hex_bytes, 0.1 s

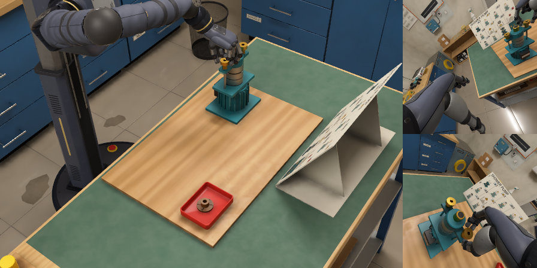R 40 1025 1371, -1 100 -1, 99 0 -11, 29, tips 15 24 124, 24 69 125, 6 68 125, -10 41 64, -22 39 58. L 12 930 1802, 0 100 0, -89 0 45, 96, tips 15 12 123, 21 -106 124, 4 -106 125, -13 -107 122, -28 -104 102. Base. Camera 1261, -2 70 71, 100 3 0

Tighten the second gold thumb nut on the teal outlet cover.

8027FE8067F87F973BCB4800800800800800800800800800800800800800800800800800800800800800000800800800800800800800800800800800800800800800800800800
